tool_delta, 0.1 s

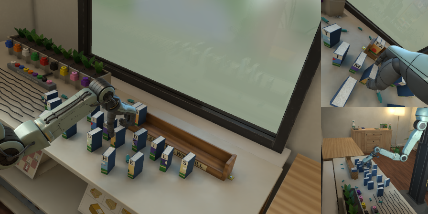R -73 750 1033, 0 100 0, 61 0 79, 37, tips 20 17 149, 19 95 150, 8 53 90, -14 48 80. Base. Camera 1591, 6 52 85, 99 -12 0

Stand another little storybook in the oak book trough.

R500500500500500500487t501514498i502486498m500500497r500501497
